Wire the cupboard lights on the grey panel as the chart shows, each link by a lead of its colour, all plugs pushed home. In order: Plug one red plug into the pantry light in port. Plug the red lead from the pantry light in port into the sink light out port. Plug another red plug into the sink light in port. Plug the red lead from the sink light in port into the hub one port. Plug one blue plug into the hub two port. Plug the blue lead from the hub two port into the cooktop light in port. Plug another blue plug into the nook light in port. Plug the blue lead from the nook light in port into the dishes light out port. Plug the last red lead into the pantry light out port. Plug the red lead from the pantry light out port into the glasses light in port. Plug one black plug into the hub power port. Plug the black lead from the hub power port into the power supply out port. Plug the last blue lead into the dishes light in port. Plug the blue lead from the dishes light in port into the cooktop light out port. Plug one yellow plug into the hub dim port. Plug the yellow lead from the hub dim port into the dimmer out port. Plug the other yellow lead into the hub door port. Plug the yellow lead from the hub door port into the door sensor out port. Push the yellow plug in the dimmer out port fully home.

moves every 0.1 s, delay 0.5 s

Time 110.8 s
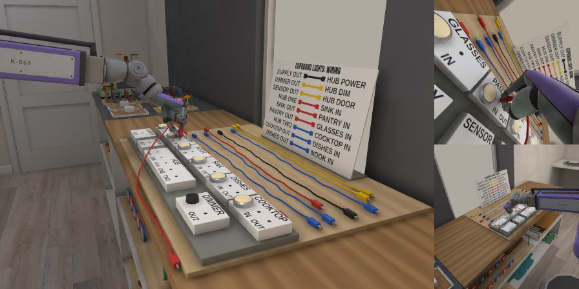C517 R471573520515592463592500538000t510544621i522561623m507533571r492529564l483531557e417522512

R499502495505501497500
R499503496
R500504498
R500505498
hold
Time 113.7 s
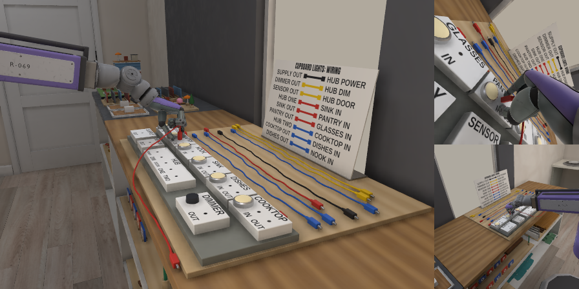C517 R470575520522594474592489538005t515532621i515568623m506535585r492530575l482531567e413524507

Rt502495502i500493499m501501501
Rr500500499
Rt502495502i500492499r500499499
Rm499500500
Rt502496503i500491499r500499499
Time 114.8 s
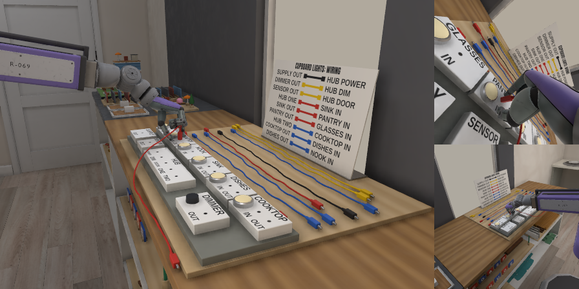C517 R470575520521594474592490537009t515528622i515569623m506537588r491532579l482532571e414524507

R497445500500505500500m499500499
R496444492500512501500t498504498i499505501
R494456483501522503500i499507502
R492473475502531504500i499507501
R491489471502536505500
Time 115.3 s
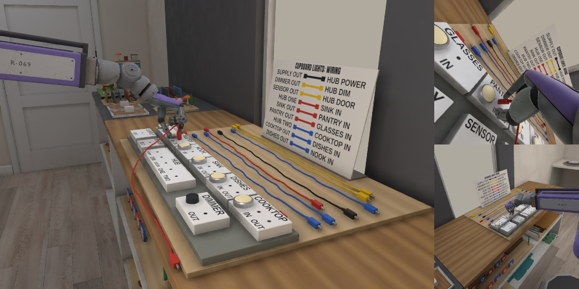C517 R469568521521594474592490537008t517525624i516559621m507537588r491531579l482532570e413517508

R491498470502537505500
R492511471503536504500
R493523472503534503500
R495534480502524502500
R498538490
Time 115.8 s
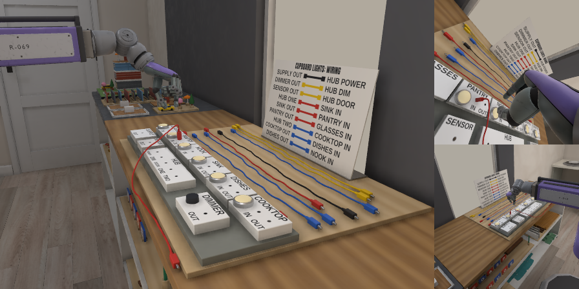C517 R466547514508595471600493505006t515530622i515565623m506537587r491531579l482532570e413501511

R499531497499503501500
R499519499
R500507500
hold
hold
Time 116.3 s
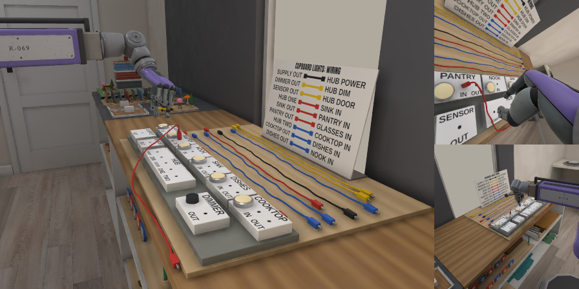C517 R461557502489597478589500454006t515530622i515565623m506537587r491531579l482532570e419509511

hold
R498505500
R497511501
R497516501
R498517500
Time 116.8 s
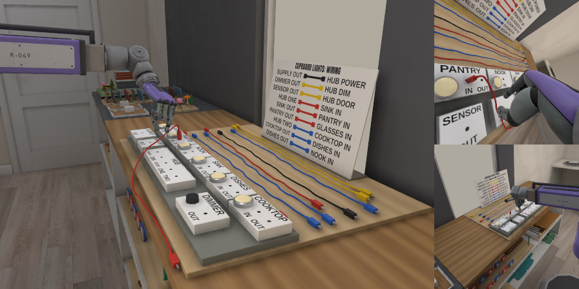C517 R461564502488597477588500453006t515530622i515565623m506537587r491531579l482532570e419513511

R499515500
R500512500t500501501i500498500
R500507500t500505500i501495499
R500503499t500505500
Rt500505500i500498500
Rt500504500i499503501
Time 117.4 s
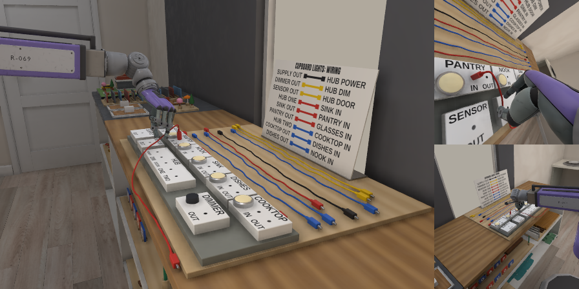C517 R460571503488596477588500453006t515530622i515565623m506537587r491531579l482532570e419519512

Rt500504500
Rt500504500i500499500
Rt500504500i501496499
Rt500504500i501495499
Rt500504500
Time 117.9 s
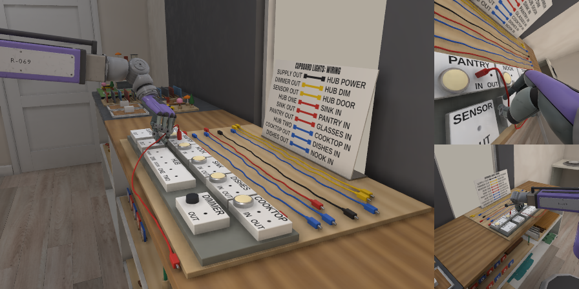C517 R461574503488597477589500453000t515535622i516561622m506537587r491531579l482532570e419520512

Rt500504500i499504501
hold
hold
R500497498i500497500
R501494497500498500500i501496499
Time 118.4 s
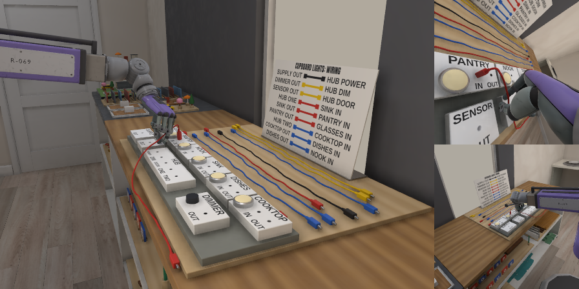C517 R461574503488597477589500453000t515540622i517559621m506537587r491531579l482532570e419520512

R504491494501495500500i501495499
R508489490501491500500t499504499
R511489486500489499500t499506499i499504501
R512491485500488499500t499506499
R509494488500490499500t500507499i500501500
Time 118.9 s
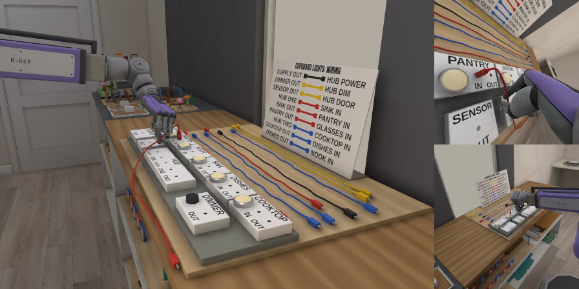C517 R461573503488597477589500454000t516541623i516560622m506537587r491531579l482532570e419520511

R506496492500493500500i500496499
Rt499506498i500497499
Ri499503501
Ri499505501
hold
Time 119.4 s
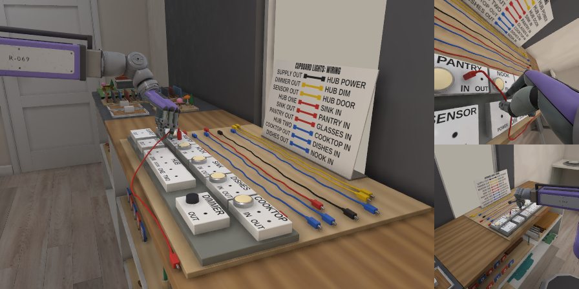C517 R466568497492597476596500470000t516542624i516562622m506538587r491531579l482532570e419516503

Rt498503499i500499500
R502498497500498500500i501496499
R505496494500496500500i501495499
R509493489501493500500t498500499
R512491486501490499500i499504501
R514490483500488499500
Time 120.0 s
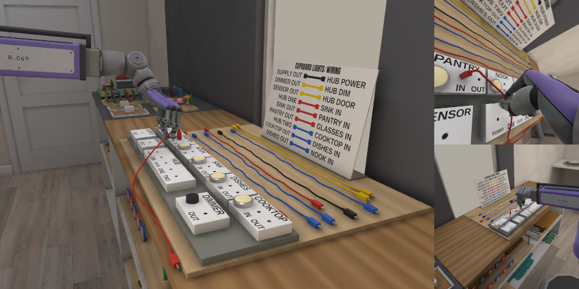C517 R466568496493597475596500473000t517545623i516563622m506538587r491531579l482532570e419516502

R515490481500488500500t498501499i499503500
R515489480500488500500t498500499i500497499
R514489480500489500500i500499500
R513491480500489499500i499503501
R513492479500490499500t498499500
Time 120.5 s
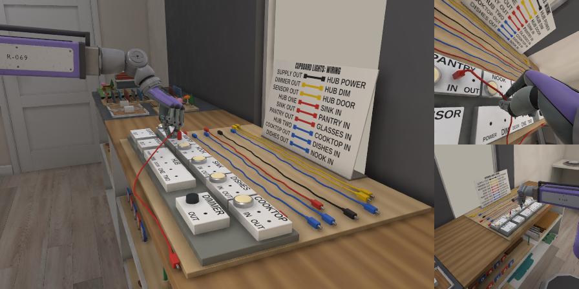C517 R470565492496597475599500484000t517543623i516561622m506537587r491531579l482532570e421513495

R512492478499491500500t499499500i500499500
R512492478499492500500i501496499
R512493478499493499500i501495499
R511494477500493499500
R509495479500494500500i499504501
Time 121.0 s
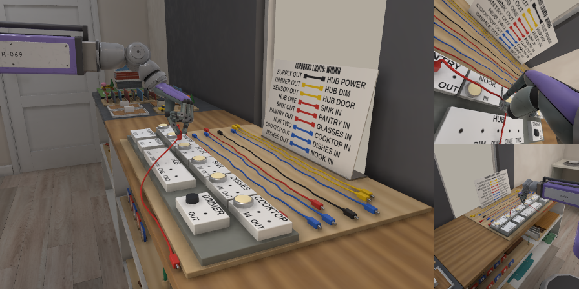C517 R478561482501597475600500504000t516542622i516563622m506537587r491531579l482532570e426510483

R507495483499495500500
R504496490499497500500i500503501
R502498495i501497500
Ri501496499
Ri500495499
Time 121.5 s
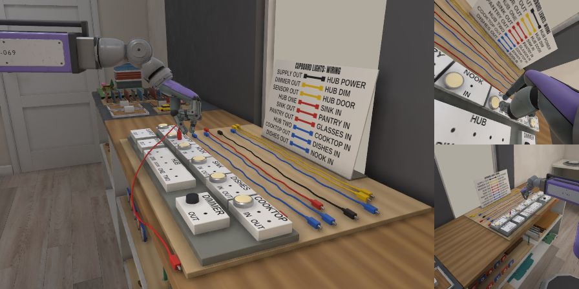C517 R484557471505596474598500518000t516541622i516559622m506537587r491531579l482532570e430507471

hold
Rt499499500i499504501
Ri500502500
R500498499t499494500i500501500
R500493497501499499500t499491500i500502500
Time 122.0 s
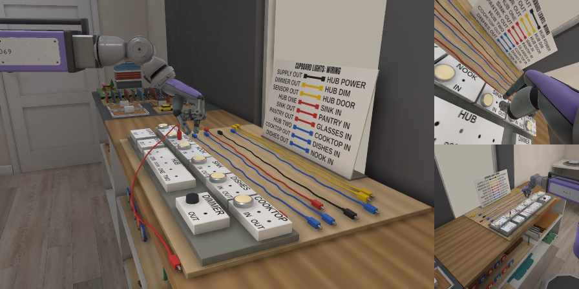C517 R486556467506596473598500521000t516541622i517560622m506537587r491531579l482532570e432506469

R502490491502498497500t499492500i499503501
R505492476505495494500
R507496462507492491500
R503499453508491489500
R497499450509491488500
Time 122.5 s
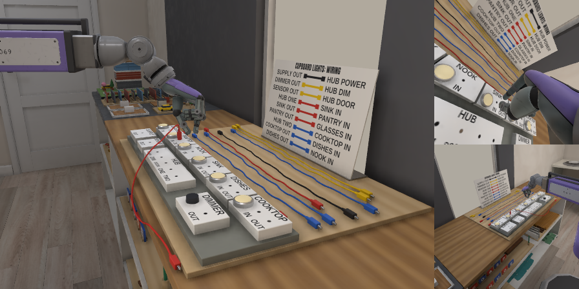C517 R486556467506596474598500521000t516538622i516560622m506537587r491531579l482532570e431506468

R491500448510491488500
R488501448510491488500
R486505450510492489500
R484510451510492489500
R482516453510492490500
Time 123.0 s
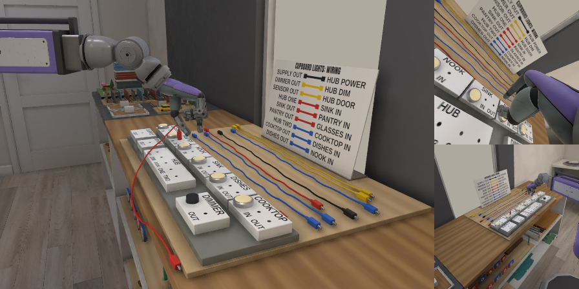C517 R488553452521597485594485531003t515532622i516564622m506537587r491531579l482532570e427508447

R480522456510492490500
R476528459510493490500
R475533464510493491500
R475537467510494492500
R479540471509494493500
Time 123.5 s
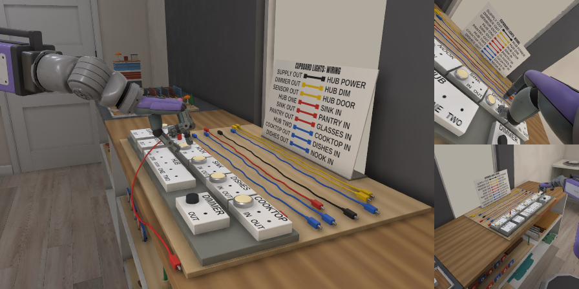C517 R482556427541591506583461540003t515532622i516564622m506537587r491531579l482532570e417519417

R485539477507495495500
R492534485505497497500
R497523493
R500512498501499501500
R500504501
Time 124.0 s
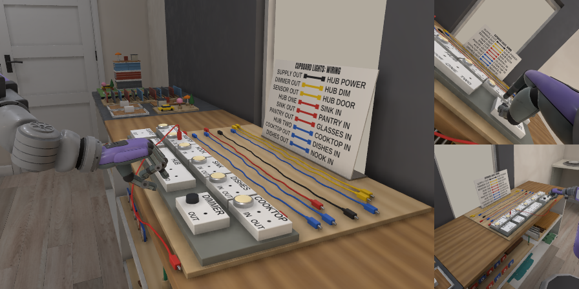C517 R470571409554580527570440540003t515532622i516564622m506537587r491531579l482532570e407542394

R500501501
hold
hold
hold
hold
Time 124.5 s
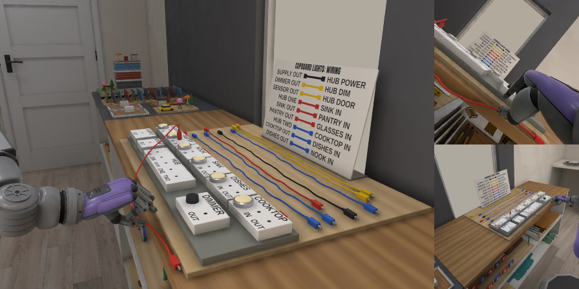C517 R467584403556576534565435539003t515532622i516564622m506537587r491531579l482532570e407553388

R501500502
hold
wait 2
R499504500499500500500
R498509500
R499511500
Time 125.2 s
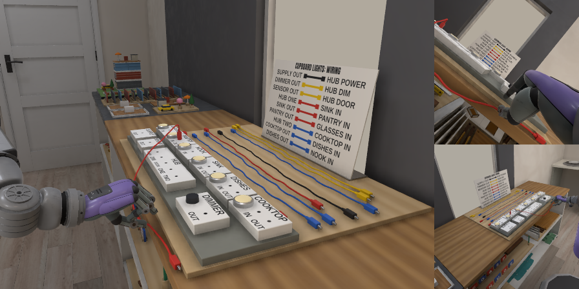C517 R468584404555576534566435539003t515532622i516564622m506537587r491531579l482532570e407553388

R500511501
R500509501
R500507501t500503500i500498500
R499505500t500506500i501495499
hold
Rt500505500
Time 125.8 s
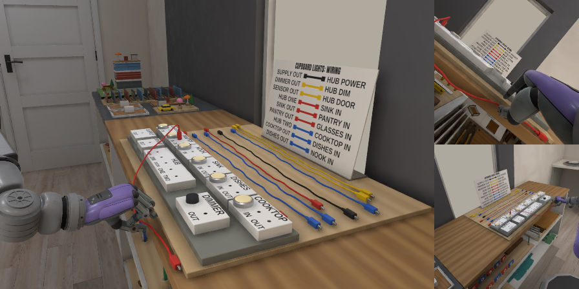C517 R467587403555577533566436539003t515532622i516564622m506537587r491531579l482532570e407556388

R500500501t500504500i499503501
Rt500504500i499505501
Rt500505500i499503501
Rt500505500i500498500
R500500500t500506499i501496499
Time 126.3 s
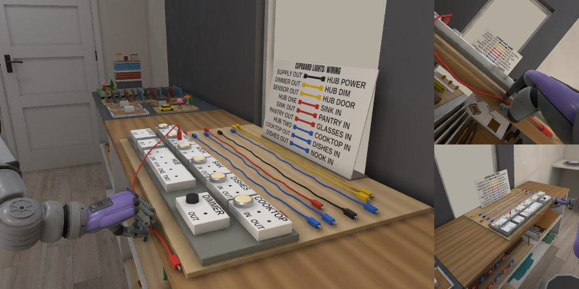C517 R467590403555577533566436539000t515537622i516559622m506537587r491531579l482532570e407558388

Rt500506499i501495499
Rt500506499
Rt499506499i499504501
Ri499503501
R500498501i500499500
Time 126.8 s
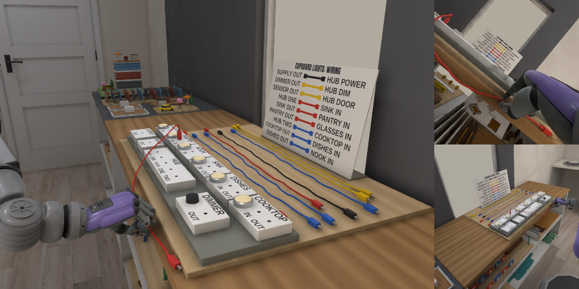C517 R467590403555577533566436539000t515541623i516561622m506537587r491531579l482532570e407559388

R500496501
R501493501i501496499
R501490501i501496499
R502488501t499506498
R502488501i500499500
R502492501
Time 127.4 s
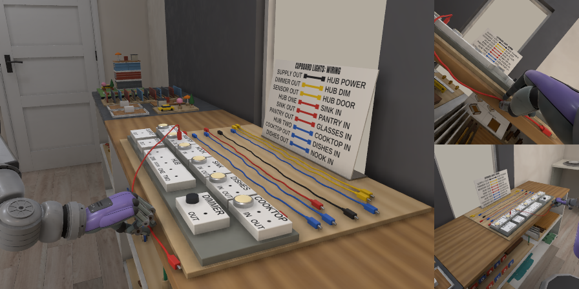C517 R467590403555577533566436539000t516541624i516559622m506538587r491531579l482532570e407558388

Ri500499500
Rt499503498i500496499
Ri500498500
Rt500507497i501496499m501498497r501499497l501500498
R498500501t500505498i500499500m501499498
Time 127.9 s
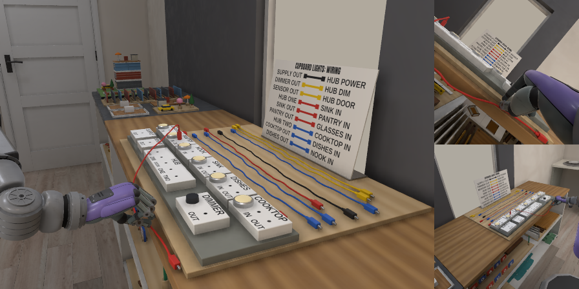C517 R468585404555577533566436540000t516542624i517556621m506538587r491531579l482532570e407554388

R496500501500501499500t499496499i499506501r500500498l501500500
R492500501501501498500t499486499i498514502m500499500r500501501l500501502
R487500502502500497500t499483499i498516502
R484501504503499496500
R484502506504500494500
R485503507505500492500
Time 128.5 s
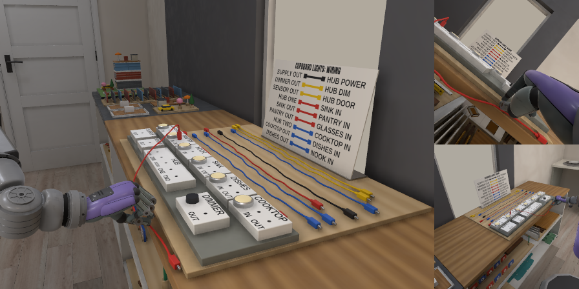C517 R467585404555576533566435539000t516541623i517555621m506537586r492531577l482532568e406554389

R486504508506500491500
R487505508507499491500
R489505508507499491500
R491506508507499491500
R492506509506500490500
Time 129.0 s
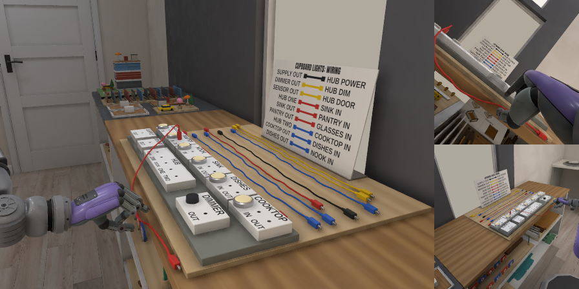C517 R460586406562569537559428535014t515525622i515571623m506537586r492532578l482532570e399559390

R493507509506500490500
R494508510507499491500
R496509511506499492500
R499509512505499492500
R504509513504500494500
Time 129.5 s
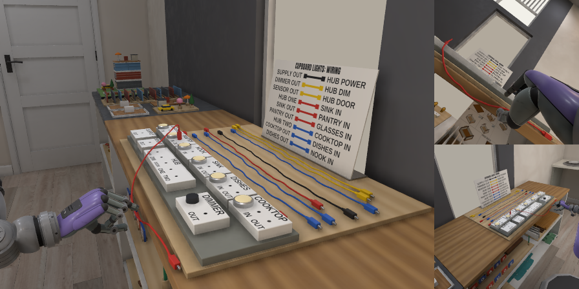C517 R455588410572553544546415526014t515524622i515571623m506537586r492532578l482532570e394570393

R510509513
R513506512
R514502510
R511500507
R507499504
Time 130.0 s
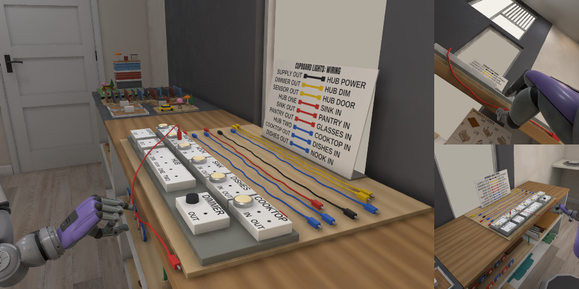C517 R454592416579538549533407518014t515524622i515571623m506537586r492532578l482532570e394582397

hold
R501499500
hold
R500500500
hold
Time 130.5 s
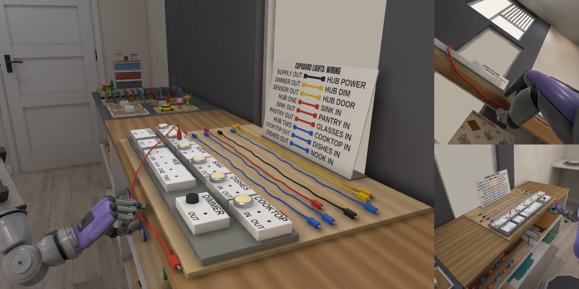C517 R460593420579537549533407518014t515524622i515571623m506537586r492532578l482532570e399584400

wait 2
R502499501
R503499501
R502499501
R501498501
R500495501
R500492500
R500489500
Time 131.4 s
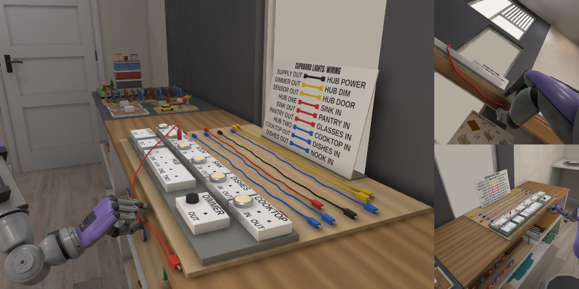C517 R461593420579537549533407518014t515524622i515571623m506537586r492532578l482532570e400584400

R500487500
R500486501
R500486501t500501500i500495499
R500487501t500505500i501491499
R501488501i501494499
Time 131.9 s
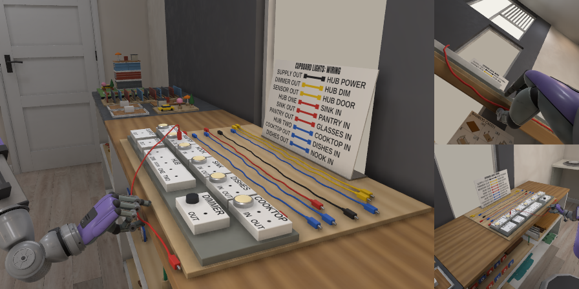C517 R461590420579537549533407518014t515524622i515571623m506537586r492532578l482532570e400581400

R502490501i500499500
R503492501t500504500i500501500
R503493501
R503494502t500504500
R503495502t500504500i500501500
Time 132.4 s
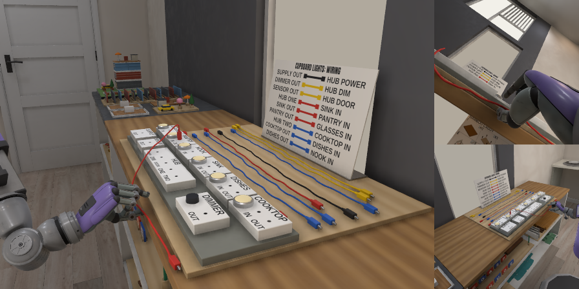C517 R461584420579537549533407518007t515528622i516564622m506537586r492532578l482532570e399576401

R502497502t500504500
R502498501t500504500
R501498501t500504500
hold
R500499501t500504500i500506501
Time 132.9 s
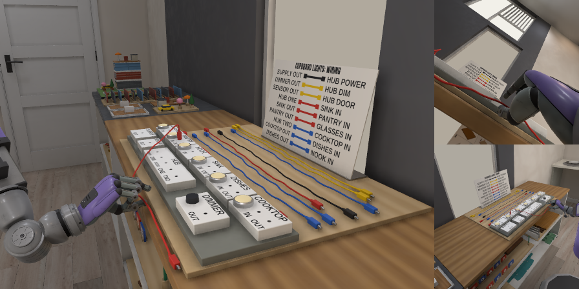C517 R463581421579537549533407518003t515533622i516565622m506537586r492532578l482532570e401573401

hold
Rt500504500
Rt500504500
Rt500504500
Rt500504500
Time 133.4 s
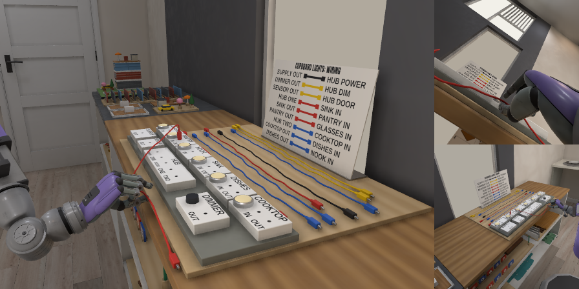C517 R463580421579537549533407518000t515538622i516567623m506537586r492532578l482532570e401572402

Rt499505500m500499500
Rm500499500
Rt500506499
Rt500505498i500495500
R501499500t501515493i501483497m500498497r500499498l501500499
Rt499502498i499497499m500499499r500499500l501500500
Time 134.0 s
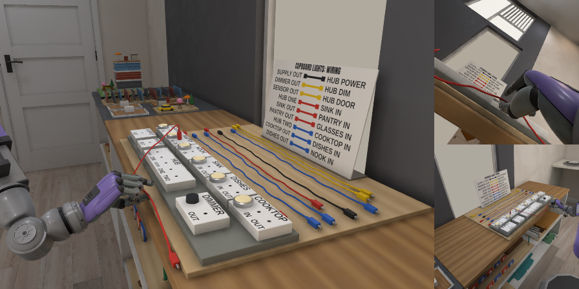C517 R463580421579537549533407518000t515541624i516571623m506537587r492532578l482532570e401572402

Rt499504500i500499500l500500501
Rt498501501
Rt499504499i500501500
Rt499506499i500498500r500500499
Rt499506498i501496499
Ri501495499
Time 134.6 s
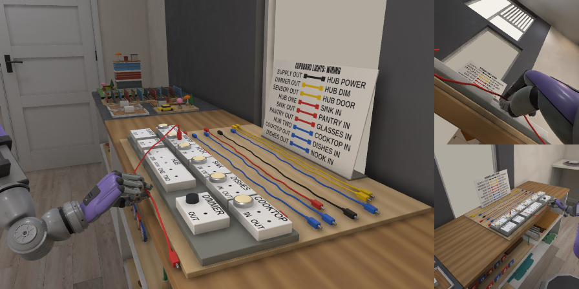C517 R464580421579537549533407518000t517544622i516563622m506538587r492531578l482532570e401572402

Ri500498500
Ri499503501
hold
Ri500499500
Ri501496499
Ri501495499
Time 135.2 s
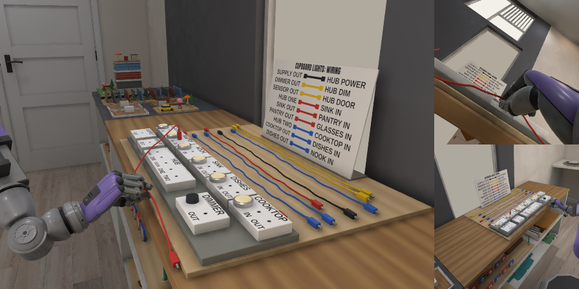C517 R464580421579537549533407518000t517544623i516560622m506538587r492531578l482532570e401572402

Rt498501499
R500499501i499504501
Ri499504501
R500498500t499502499i500502501
R501498500t499501499i501497499
R502496499i501496499
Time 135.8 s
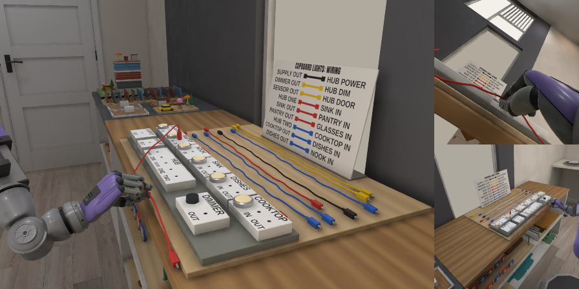C517 R464580421579537549533407518000t517544623i516560622m506538587r492531578l482532570e401572402

R503494499
R504491497t499501499i499505501
R506488496
R507485495i499504501
R508483495t499500500i499500500
